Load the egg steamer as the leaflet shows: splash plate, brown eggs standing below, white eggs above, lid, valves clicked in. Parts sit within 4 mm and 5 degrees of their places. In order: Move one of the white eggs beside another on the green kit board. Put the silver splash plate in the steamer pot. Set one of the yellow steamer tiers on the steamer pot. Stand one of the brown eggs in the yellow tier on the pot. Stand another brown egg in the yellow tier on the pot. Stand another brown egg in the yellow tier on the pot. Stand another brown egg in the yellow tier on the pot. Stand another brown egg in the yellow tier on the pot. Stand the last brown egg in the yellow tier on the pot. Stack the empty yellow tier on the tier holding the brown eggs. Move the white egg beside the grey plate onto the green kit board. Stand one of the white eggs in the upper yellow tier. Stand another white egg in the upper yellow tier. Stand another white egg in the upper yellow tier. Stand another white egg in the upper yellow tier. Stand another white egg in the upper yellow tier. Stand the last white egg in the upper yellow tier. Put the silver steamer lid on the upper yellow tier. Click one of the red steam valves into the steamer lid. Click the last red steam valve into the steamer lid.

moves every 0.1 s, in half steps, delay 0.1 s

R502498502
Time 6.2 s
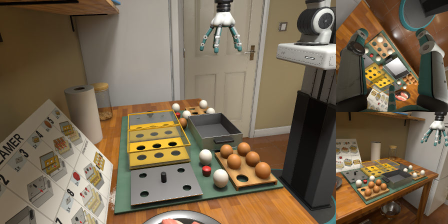C522 R564528510500600500515500401158t500410647i585472647m553573647r447573647l415472647e653419525

B502503500
B507510500
B515519500
B522528500
B528536501
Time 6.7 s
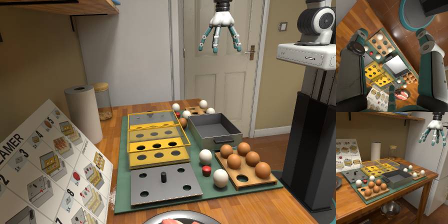C522 R559527503500600500515500401158t500410647i585472647m553573647r447573647l415472647e649419516

B533542501
B536547501
B538549501
B539550500
B538549500
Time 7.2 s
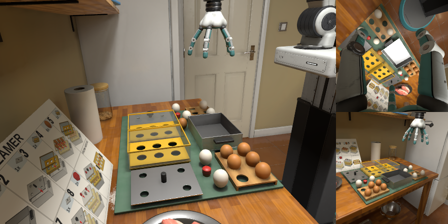C522 R543528473500600500516500401158t500410647i585472647m553573647r447573647l415472647e633419487

B535546501
B532541501
B527535500
B521528500
B515519500
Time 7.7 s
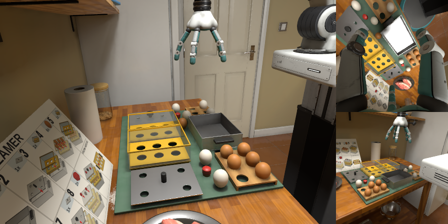C522 R530528449500600500516500401158t500410647i585472647m553573647r447573647l415472647e620419464

B508510500
hold
hold
hold
R500500498
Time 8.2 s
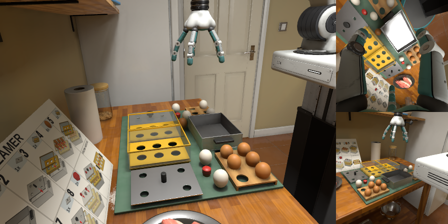C522 R529527447500600500516500401158t500410647i585472647m553573647r447573647l415472647e619419461

hold
hold
hold
hold
R502504502
R502516502e500518500
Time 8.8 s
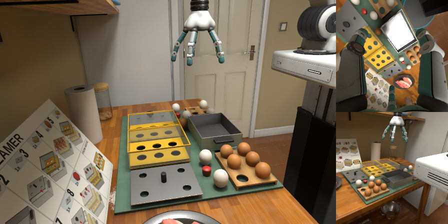C522 R529528446500600500516500401158t500410647i585472647m553573647r447573647l415472647e618419461

R504532502e502536500
R504544502e500544500
R502550502e494544499
R502546502e496542500
R502540502e500540500
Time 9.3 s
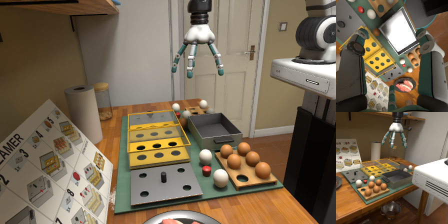C522 R529540446500600500516500401158t500410647i585472647m553573647r447573647l415472647e617430460

R502534502e502540500
R504522502e506536501
Re506520501
R502498502
hold
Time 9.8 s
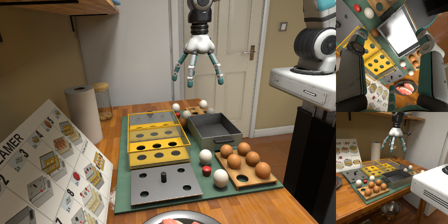C522 R529545446500600500516500401158t500410647i585472647m553573647r447573647l415472647e619437461

hold
hold
R499506514t500502500i498501500m499498500r501498500l502501500
R496512526t500506500i494502500m497495500r503495500l506502500
R495514532t500509500i492503500m495493500r505493500l508503500
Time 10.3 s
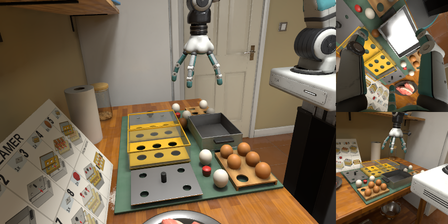C522 R528547448500600500516500401158t500413647i583473647m551570647r449570647l417473647e617437461

R495514532500498500500t500510500i491503500m494492500r506492500l509503500
R493514532t500509500i490503500m494492500r506492500l510503500
R493514532t500507500i490503500m494491500r506491500l510503500
R493514532t500506500i490503500m494491500r506491500l510503500
R495514532t500505500i490503500m493491500r507491500l510503500
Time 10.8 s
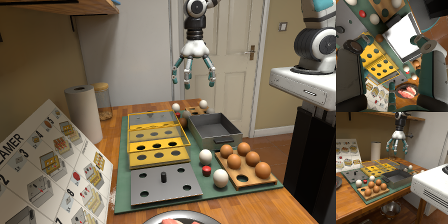C522 R526551457500600500517500401128t500427647i568478647m542557647r458557647l432478647e614438463

R493514532500498500500t500506500i490503500m493491500r507491500l510503500
R493514532t500507500i490503500m493491500r507491500l510503500
R493514532t500508500i489504500m493491500r507491500l511504500
R495514530t500508500i489504500m493491500r507491500l511504500
R495514530t500509500i489504500m493491500r507491500l511504500
